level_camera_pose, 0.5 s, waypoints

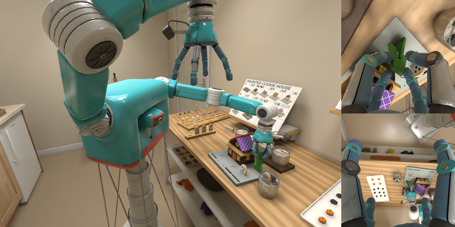R 75 67 473, 0 100 0, 35 0 94, 126, tips 0 -73 123, 72 0 123, 0 72 123, -72 0 123. L 404 484 729, -2 100 -1, 29 0 -96, 36, tips 0 24 123, 20 0 125, 0 -25 123, -19 0 126. Base. Camera 598, -2 33 94, 100 5 0
R519517368500600500535500594126t500500500i500500500m500500500r500500500 L601621432498600499529500404036t500500500i500500500m500500500r500500500 B500500500

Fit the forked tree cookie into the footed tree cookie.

Li495500498r505500498
